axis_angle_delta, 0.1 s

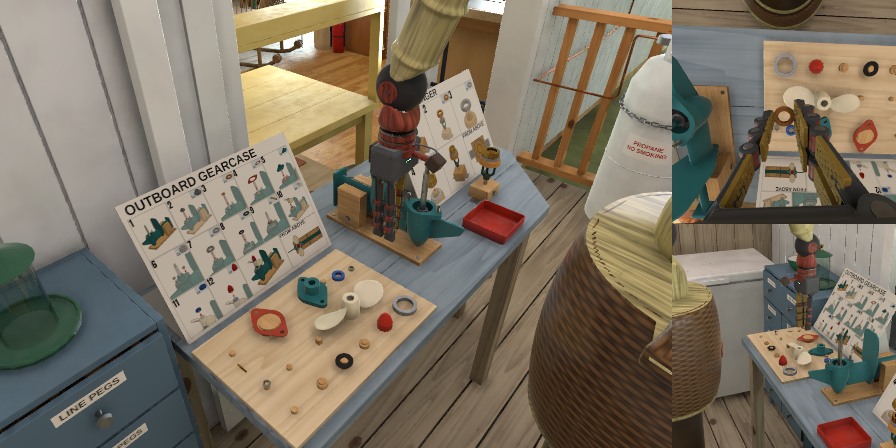R 495 142 203, 0 1 -100, -32 95 1, 26. Base. Camera -74 652 764, 67 -45 -60, -56 -83 0

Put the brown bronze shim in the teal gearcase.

position: 2.2 -4.6 2.4; rotation: -0.60 0.06 -0.80 1.3; gripper: 2.1
base: 0.0 0.0 0.0
